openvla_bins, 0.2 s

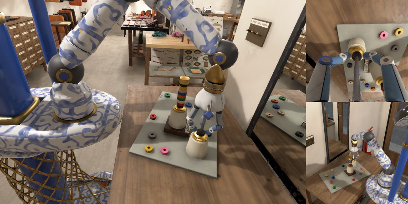R 169 86 594, -6 83 55, -66 -45 60, 36, tips 0 -26 146, 22 13 146, -24 13 147. Base. Camera 1382, 6 -84 -54

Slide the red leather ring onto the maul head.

128 123 125 128 128 128 74 128 126 128 131 129 128 126 129 128 128 128 128
